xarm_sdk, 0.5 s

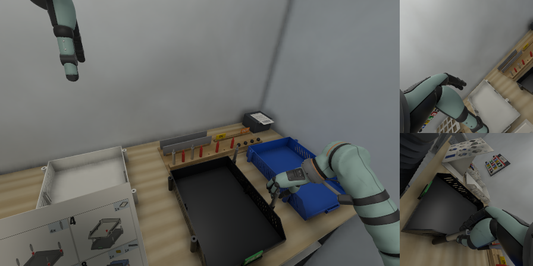R 346 -423 112, 14 -5 -99, 54 84 3, 5, tips 12 29 105, 18 48 106, 3 45 105. L 467 -3 479, 0 0 -100, -100 0 0, 81, tips 13 10 103, 18 -89 104, 3 -90 105. Base. Head -26 26. Camera 152 -43 550, 73 -39 -56, -44 -90 6
right.set_servo_cartesian([346.2, -423.0, 111.6, 178.3, 8.2, 147.4])
right.set_gripper_position(57)
right.move_thumb(12.2, 28.7, 104.7)
right.move_index(17.7, 48.4, 106.0)
right.move_middle(2.9, 44.9, 105.0)
left.set_servo_cartesian([467.0, -3.3, 478.7, 179.7, 0.1, -89.9])
left.set_gripper_position(850)
left.move_thumb(12.7, 10.3, 103.3)
left.move_index(17.8, -89.0, 104.3)
left.move_middle(3.4, -89.5, 105.2)
base.move(0.0, 0.0, 0.0)
head.move(-26.2, 26.4)

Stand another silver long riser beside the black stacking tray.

right.set_servo_cartesian([346.2, -423.6, 106.8, 178.2, 7.6, 147.3])
right.set_gripper_position(0)
right.move_thumb(12.3, 36.6, 102.5)
right.move_index(17.2, 43.4, 104.5)
right.move_middle(3.4, 41.5, 103.4)
left.set_servo_cartesian([467.0, -3.1, 478.7, 179.7, 0.1, -89.9])
